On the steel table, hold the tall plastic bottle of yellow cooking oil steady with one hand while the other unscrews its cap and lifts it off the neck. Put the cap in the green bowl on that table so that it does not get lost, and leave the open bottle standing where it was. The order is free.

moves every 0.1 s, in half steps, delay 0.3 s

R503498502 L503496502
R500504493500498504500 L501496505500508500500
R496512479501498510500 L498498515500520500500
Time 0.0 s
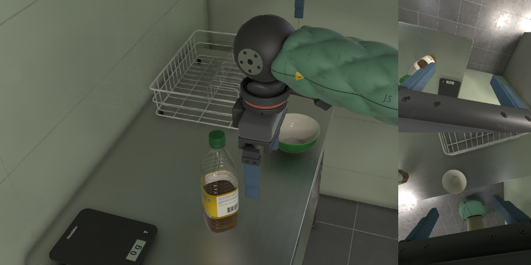C538 R559631542500600500535500594110e653595626 L518634395500600500465500406110e627586329

R488530454504496521500 L490498529500544500500
R478550422506492534500 L483498546500572500500
R475562404506490541500e461506464 L479500557500588500500
R475564400507488543500e460504458 L478502561500594500500
R477560401507488543500e455506453 L480500562500594500500
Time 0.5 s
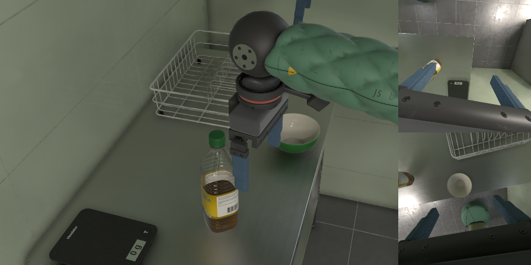C538 R556636534489599502533502594110e651596624 L516634399500600500443500418110e624586330

R479560400504488544500e451510449 L483498562501592503500
R479558400504490544500 L485498561501592503500
R479560400507490543500 L485498561500592500500
R478558402507488543500 L485500561500590500500
R476560403505488542500 L486502564500592500500
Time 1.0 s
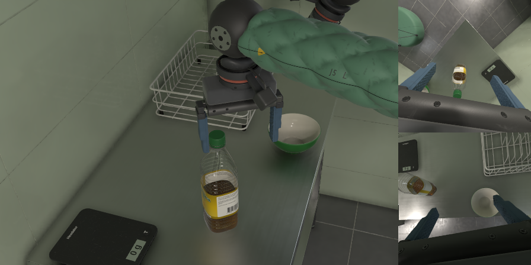C538 R548654507451587505521506598110e642596614 L509635416500600500400500492110e613587339

R476560403505490542500 L488500565500592500500
R473558403507490543500 L489500563500590500500
R471560407507488543500 L491504559502590501500
R467560405506488545500 L492506562502594501500
R465554417505490540500 L493508563500594500500
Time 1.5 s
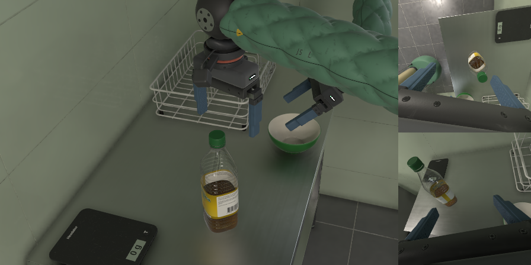C538 R541671480421561504509505599110e626600594 L504636432500600499429501571110e603588350

R466542434504492533500 L492510565500592500500
R476528458502496524500 L495510557500582500500
R486516476501498514500 L499508546502566501500
R494506487 L502506533502550501500
L503502518500530500500
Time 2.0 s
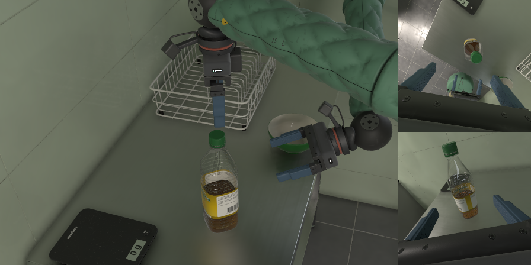C538 R531686458405531499499501600110e612613571 L501639449500600500508500600110e593590360

L504500509500516500500
hold
hold
hold
hold
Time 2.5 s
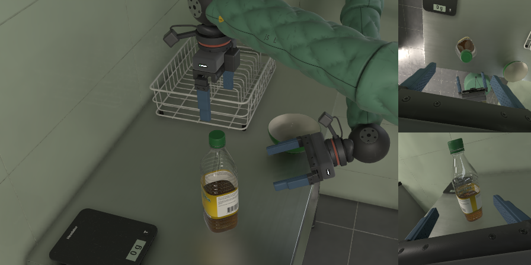C538 R529688455404527498498500600110e609617566 L501641455500600500541500591110e590592364

hold
R503494502 L505494503
R505492503 L507492504
R505494503
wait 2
R486506501 L503500502500500500496
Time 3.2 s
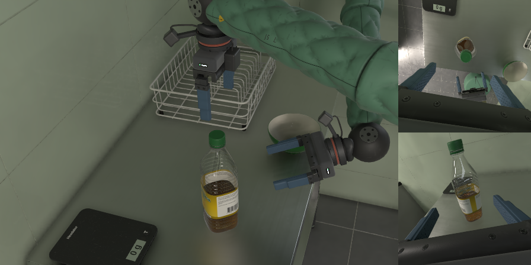C538 R529688456404527498499500600110e610617567 L501641455500600500541500591110e590592364

R466516503500500500496 L502506504
R440530504 L500518504
R421540505 L499526506499500502496
R410542503500498500495 L500528504
R408536502 L501528505500500500496
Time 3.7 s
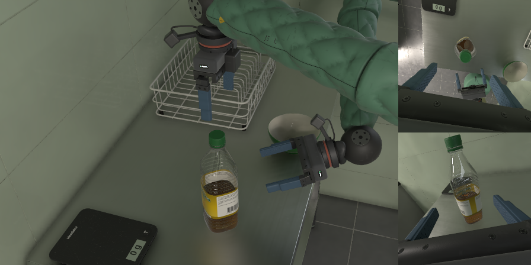C538 R524691456404527498499500600110e609618566 L501642456500600500541500591106e590592364

R426524501 L502526504
R441516503502500501496 L503526502500500500496e482526508
R460508502 L503522502
R479502500500500500496 L503516502500500500496
R492498502 L503508502
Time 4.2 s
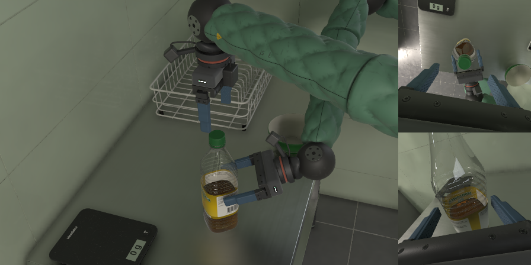C538 R500701457404527498498500600097e605630561 L500651457500600500541500591094e588594364

R499496502499500502496 L503504502500500500496
L503500502
R502496501500500500496 L503498502500500500496
hold
R503496502500500500496 L503496502499500502496
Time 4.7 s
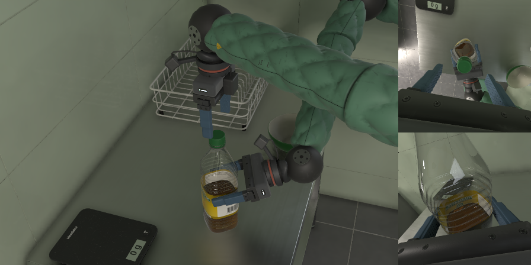C538 R495702457404526498498500600089e604632558 L500655457500600500541500591086e587597364

hold
R502496501500500500496 L503496502500500500496
hold
R503496502500500500496 L504496500500500500496
hold
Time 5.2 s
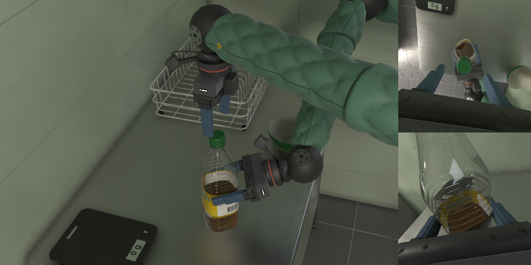C538 R495702457404527498498500600082e604632558 L500656457500600499541501591074e587597364

R502496501500500500496 L502498501500500500484
R502496501500500500505 L502510501
L502524501
R503496502500500500505 L502534501
L502538501502500501500
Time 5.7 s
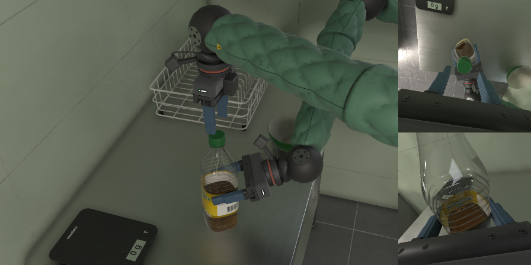C538 R495702457404527498498500600079e604632558 L500656457500600500541500591054e587597364

L503530502
L504518500
L503506502
hold
hold
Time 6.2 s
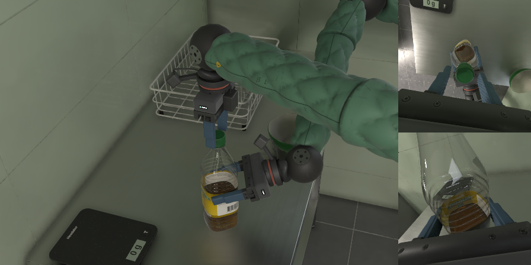C538 R495702457404527498498500600078e604632558 L500665457500600500541500591054e586600363

L502496501500500500460
L502496501500500500460
L504496500500500500460
L504496500500500500461
hold
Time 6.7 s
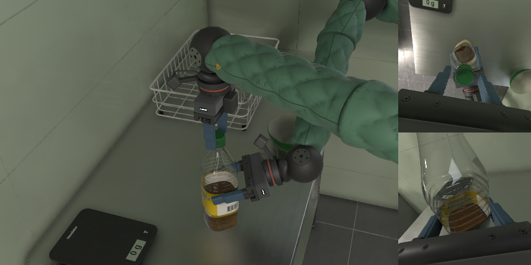C538 R495702457404527498498500600078e604632558 L500666457500600500541500591050e586601363

hold
L503496502500494500500
L503496502498482499500
L503496502498462499500
L504496500500438500500
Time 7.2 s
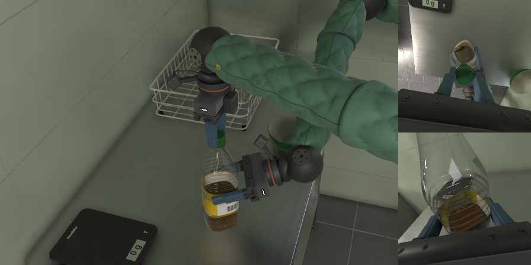C538 R495702457404527498498500600078e604632558 L500666457500600501541499591035e586601362

L504496500500414500500
L504494500500400500500
L503494502498394499500e493488524
L503494502500392500500
L503494502500394500500
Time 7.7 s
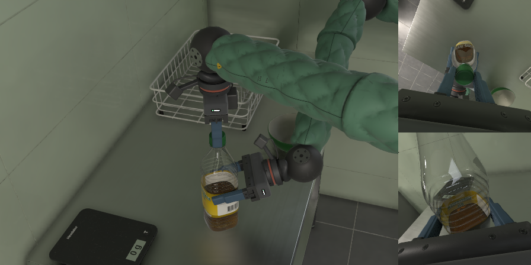C538 R495702457404527498497500600078e604632559 L500666457500600501489499599035e587598363

L503494502500394500500
L503494502500394500500
L503494502500394500500
L503494502500394500500
L503494502500394500500
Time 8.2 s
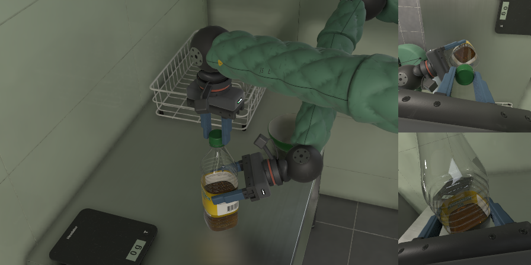C538 R495702457404527498498500600078e604632558 L500666457500600500410500543035e589590367

L503494502500394500500
L503494502502392501500
L503494502502392501500e500472544
L502494501500394500500
L503494502500392500500
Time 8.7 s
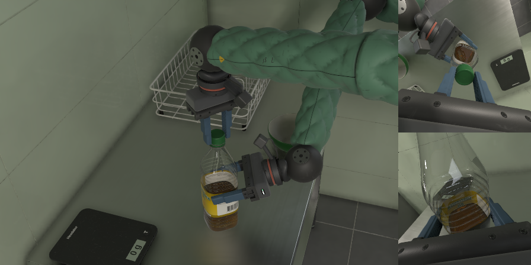C538 R495702457404527498498500600078e604632558 L500666457500600500416500446035e592581373

L503494502500394500500
L502494501499394502500e494488538
L502494501499392502500e489502523
L502494501501394503500e484512512
L503494499501392503500e483514509
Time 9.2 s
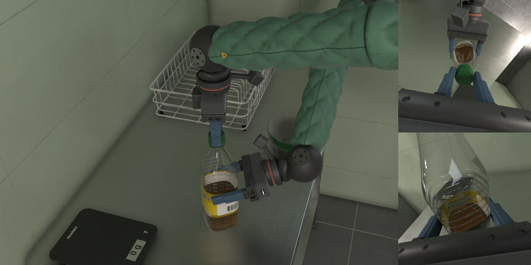C538 R495702457404527498498500600078e604632558 L500666457500600500502500400035e596571382

L503494499499392502500e482514511
L502494501499392502500e482514511
L502492501499394502500e484514512
L502492501499394502500e484512512
L504492500499410502500e479520504
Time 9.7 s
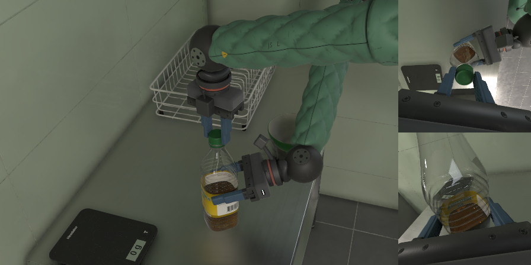C538 R495702457404527498498499600078e604632558 L500665457501600501586500450035e597569383

L504492500500432500500e474534492
L503496502500458500500e473538491
L503496499500484500500
L503496502
L503496502500500500500
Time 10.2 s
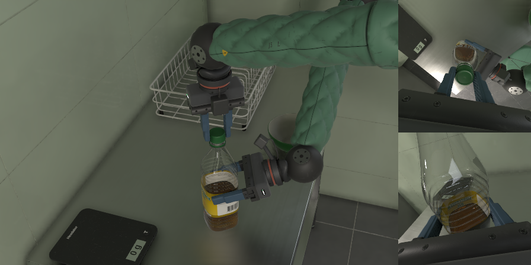C538 R495702457404527498498500600078e604632558 L500664457500600500596500527035e597570381

hold
L503492502
L504484500e480522502
L508474507e481526493
L517464514e480528491
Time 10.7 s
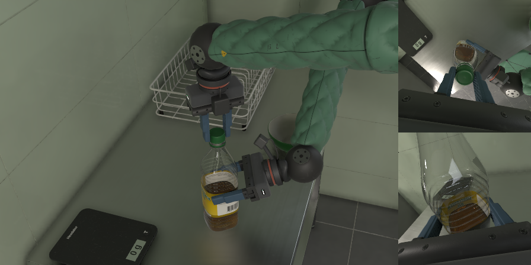C538 R495702457404527498498500600078e604632558 L500664457500600500595500531035e596572380

L534468536503502499500e477538484
L553482561507508500500e469552477
R502496501500500500532 L565498575512514500500e471544486
L568510579513516501500e478528501
L569518580514516499500e480520511
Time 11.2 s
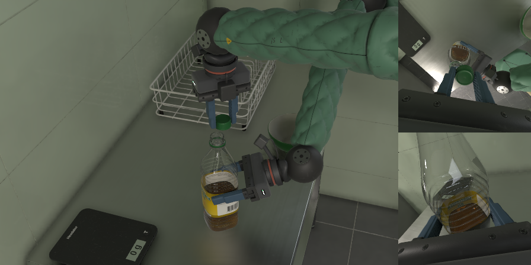C538 R495702457404527498498500600078e604632558 L505658462500600502596499530035e595575375

R503496502 L568522579514516499500e478520515
R509496501 L564528577514516499500e475522515
R520494502 L565534575514516499500e473526519
R538486501 L564538574514516499500e470528520
R561480503 L565542572514516499500e468530523
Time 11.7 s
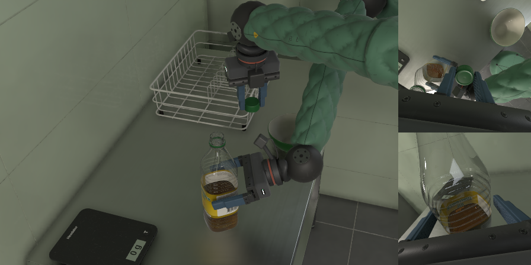C538 R495702457404527498498500600110e604632558 L522663483501599514599497515035e593580373

R582474502 L565546572516516500500e467532525
R598472499500498500500 L561550570516516500500e464536526
R595470483500494500500 L556552563514516499500e462540526
R589474459500492500500 L553560561514516499500e460546530
R567482437500492500500 L548566553513514501500e460550530
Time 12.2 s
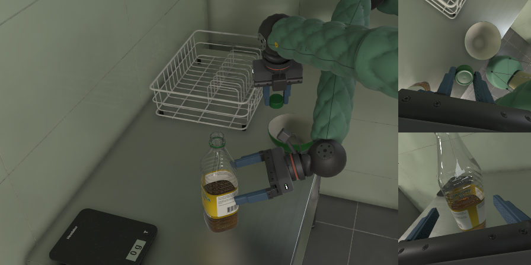C538 R510698457404527498498500600110e606627562 L539675502505596526600496499035e588584377

R540490424500494500500 L544572548513514501500
R518494434500496500500 L535570539510510499500
R510496455500496500500 L526562527504504500500
R506494478 L518546517
L512526511
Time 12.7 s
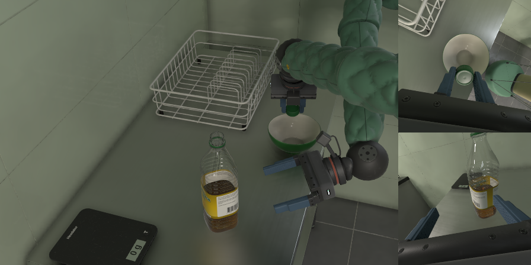C538 R528694442404527492491500600110e606622558 L552694517509592537599496484035e580593384

L507512504
L504504500
hold
L502496501
hold
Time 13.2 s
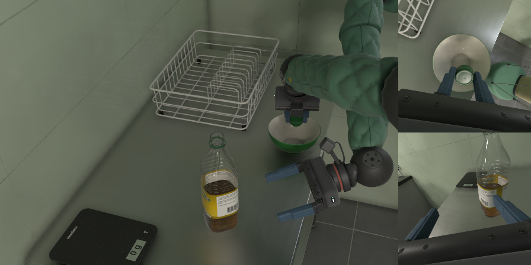C538 R528693438404527490490500599110e606622553 L555704521509592538599497483035e576596390

hold
L501512505
L501532510
L501552514
L502564517500502500500e469550530
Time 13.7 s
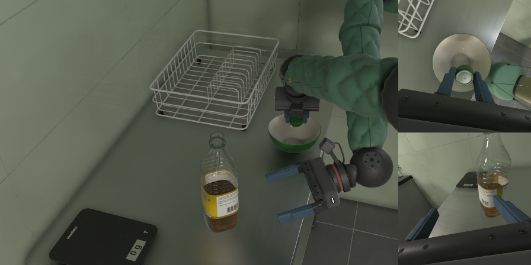C538 R528693438404527490490500599110e605622553 L555704521509592538599497484035e576596390

L503564515e469556526
L505554512500500500500e473554519
L506540510e477552512
L505530507e480550507
R504496500 L504518505e485540503
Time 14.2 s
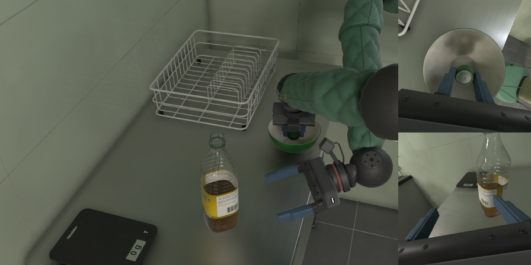C538 R528694438404527490490500599110e605622553 L555720524510592538598496483035e571603396

L504512505e488530505
Le491522504
L502500501500500500510
L503498499500500500509
hold
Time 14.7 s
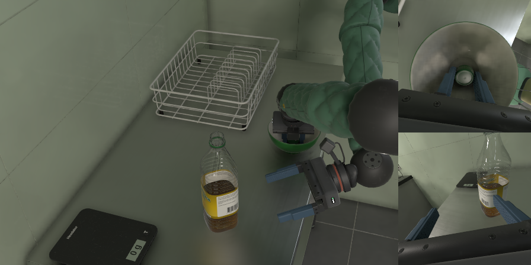C538 R528693437404527490490500599110e606622553 L555727526510592538598496483035e568610398

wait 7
L502498501
hold
hold
hold
L503488499
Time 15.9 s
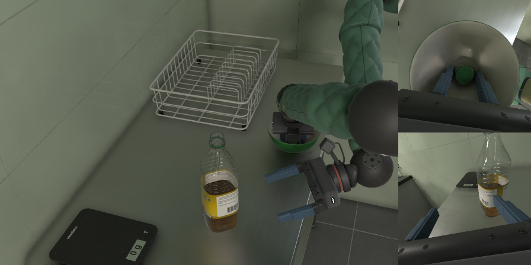C538 R528693437404527490490500599110e605622553 L555727526510592538598496483044e568611398

L502476497
L502454492
L500434488
L498418487
L499410486500500500540e515488462
L498406483500500500540e516490461
